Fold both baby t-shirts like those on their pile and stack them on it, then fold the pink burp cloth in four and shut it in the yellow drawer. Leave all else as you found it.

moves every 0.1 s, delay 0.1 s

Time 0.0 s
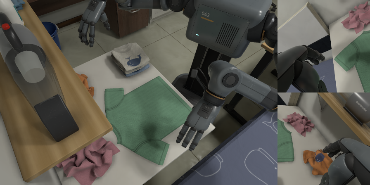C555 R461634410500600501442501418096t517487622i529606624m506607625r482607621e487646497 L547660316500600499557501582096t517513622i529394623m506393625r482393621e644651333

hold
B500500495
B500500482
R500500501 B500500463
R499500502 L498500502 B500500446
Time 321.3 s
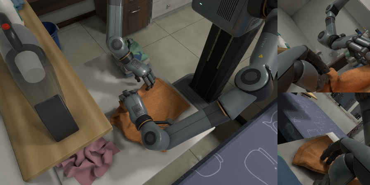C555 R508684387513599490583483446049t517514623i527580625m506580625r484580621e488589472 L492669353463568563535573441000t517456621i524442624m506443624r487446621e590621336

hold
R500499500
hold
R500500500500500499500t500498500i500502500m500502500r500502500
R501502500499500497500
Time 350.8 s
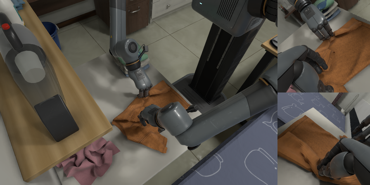C555 R507685374499600500553500415000t516544624i524551625m506550625r487548621e488592467 L518672326507599491560489421039t517481624i526426625m506425624r485426621e602581326

R498481501t501498499i500500499m500501499r500503500 L520486492502488502500t500498500i500502500m500502500r500502500
R498480501t501494500i501507500m500506500r499506500 L523486492502487502500t500497500i500502500m500501500
R496479501t501497500i500501500m500502500r500503500 L526487492502486502500t500499500m500502500r500502500
R496480502t500492500i501506500m500507500r499508500 L529488493502486501500
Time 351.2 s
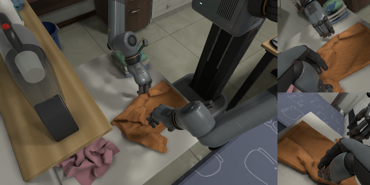C555 R506677374499600500553500415000t517540623i524555625m506554624r487554621e488586469 L527665323504600495574494432034t517478624i526428625m506427624r485428621e616576324

R494480502t500497500i500501499m500502500r500502500 L530488493502485501500m500502500r500501500
R493481502t500493500i501506500m500506500r499506500 L531489494502485502500r500501500
R493481502t500498500i500503500m500502500r500502500 L532491495501485502500t500499500i500501500m500502500r500501500e545500508
R493482502t500493500i501507500m500507500r499507500 L532493496501486501500t500496499i500503499m500501500r500501500
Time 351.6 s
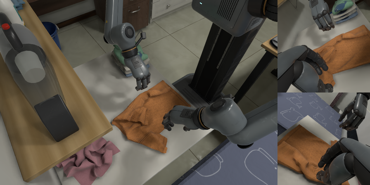C555 R504668375499600499553500415009t517534624i525559625m506559624r486560621e488581472 L540660320502600499587498450031t517477624i526429625m506429624r485429621e633572326

R493484502t500498500i500502500m500502500r500502500 L531494496501486501500t500498500i500502500m500501500r500501500
R492486502t500494500i501506500m500506500r499506500 L527495497500487501500t500497500i500502500r500501500
R493489502 L523497498500489500500t500494499i500503500m500501500
R496493501i500503500 L514499499t500501500i500499500
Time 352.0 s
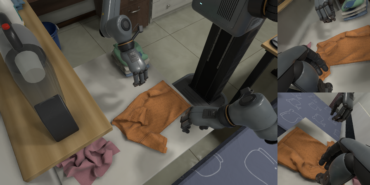C555 R501661376499600500553500415020t517529624i525565625m506565624r486565621e488578474 L553658319500600500595500470027t517475623i525432625m506431624r485430621e651573331

Rr500501500
L500500500i500498500
hold
hold
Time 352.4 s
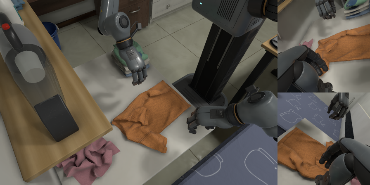C555 R500659376499600500553500415026t517526624i525568625m506568624r485568621e489577475 L557657318500600500597500475027t517474623i526431625m506431624r485430621e655573333

hold
hold
L501500500
hold
hold
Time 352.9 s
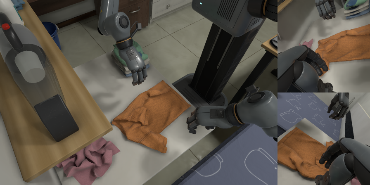C555 R500660376499600500553500415026t517526624i525568625m506568624r485568621e489577475 L556657318500600500597500474028t517475623i526431625m506431624r485430621e655573333

L500499500500499500500
hold
B505500500
B516500500
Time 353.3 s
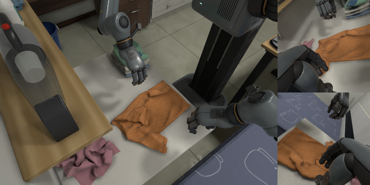C555 R500660376499600500553500415026t517526624i525568625m506568624r485568621e489577475 L557657318500600500597500475028t517475623i526431625m506431624r485431621e655573333

B530500500
B536500500
B531500500
B517500500
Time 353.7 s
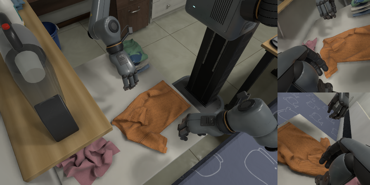C555 R489660368499600500553500415026t517526624i525568625m506568624r485568621e480577469 L546657311500600500597500475028t517475623i526431625m506431624r485431621e647573327

hold
hold
hold
hold
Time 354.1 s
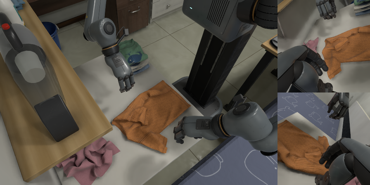C555 R488659368499600499553500415026t517526624i525568625m506568624r485568621e476577466 L545657310500600500597500475028t517475623i526431625m506431624r485431621e643573324

hold
hold
hold
hold
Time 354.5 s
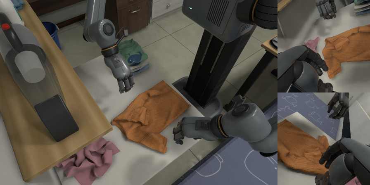C555 R487660367499600500553500415026t517526624i525568625m506568624r485568621e476577466 L544658309500600500597500475028t517475623i526431625m506431624r485431621e643573324

hold
hold
R499505500e500504500 L499505499e500504500
R500511500e500512500 L500511500e500512500
